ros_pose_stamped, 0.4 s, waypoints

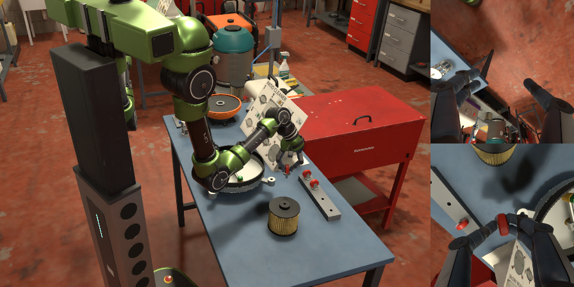R 517 -275 154, -5 5 -100, -61 79 7, 13, tips 0 -16 145, 12 14 146, -12 15 147. L 300 609 270, 13 8 -99, -42 91 2, 74, tips 0 46 146, 12 -45 147, -12 -45 146. Base. Camera -536 -1009 1099, 56 62 -55, 73 -68 -2
right_pose: {position: {x: 0.5172, y: -0.2752, z: 0.1536}, orientation: {x: 0.326, y: -0.945, z: -0.033, w: 0.014}}
right_gripper: {position: 0.0128}
right_thumb: {thumb_x: 0.0000, thumb_y: -0.0156, thumb_z: 0.1446}
right_index: {index_x: 0.0115, index_y: 0.0137, index_z: 0.1463}
right_middle: {middle_x: -0.0115, middle_y: 0.0149, middle_z: 0.1472}
left_pose: {position: {x: 0.2998, y: 0.6091, z: 0.2704}, orientation: {x: -0.213, y: 0.974, z: 0.027, w: 0.071}}
left_gripper: {position: 0.0742}
left_thumb: {thumb_x: 0.0000, thumb_y: 0.0461, thumb_z: 0.1457}
left_index: {index_x: 0.0115, index_y: -0.0453, index_z: 0.1467}
left_middle: {middle_x: -0.0115, middle_y: -0.0451, middle_z: 0.1464}
base: {forward: 0.0000, left: 0.0000, turn_left: 0.000}

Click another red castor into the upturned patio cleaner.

right_pose: {position: {x: 0.4931, y: -0.2292, z: 0.1627}, orientation: {x: 0.510, y: -0.859, z: -0.034, w: 0.020}}
right_gripper: {position: 0.0001}
right_thumb: {thumb_x: 0.0000, thumb_y: 0.0002, thumb_z: 0.1378}
right_index: {index_x: 0.0115, index_y: 0.0018, index_z: 0.1414}
right_middle: {middle_x: -0.0115, middle_y: -0.0005, middle_z: 0.1410}
left_pose: {position: {x: 0.2998, y: 0.6092, z: 0.2703}, orientation: {x: -0.213, y: 0.974, z: 0.027, w: 0.071}}
left_gripper: {position: 0.0747}
left_thumb: {thumb_x: 0.0000, thumb_y: 0.0458, thumb_z: 0.1454}
left_index: {index_x: 0.0115, index_y: -0.0457, index_z: 0.1467}
left_middle: {middle_x: -0.0115, middle_y: -0.0454, middle_z: 0.1464}
base: {forward: 0.0000, left: -0.0001, turn_left: 0.000}
